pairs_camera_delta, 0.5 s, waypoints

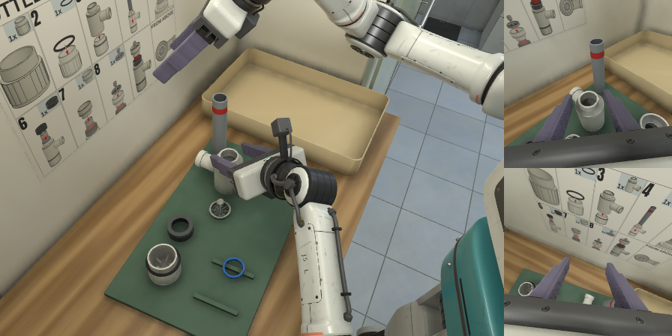R -130 -176 656, -68 38 63, 20 -73 65, 70. L -41 -26 811, -49 -22 85, 84 -37 39, 60. Base. Camera 711, 7 -65 -75

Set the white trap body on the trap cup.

R: position x=+1 y=+1 z=+0 | L: position x=-2 y=+1 z=+7 rotation rx=+0.1 ry=+0.0 rz=+0.0 grip=-40 | base forward=+1 left=+0 turn_left=+0.0
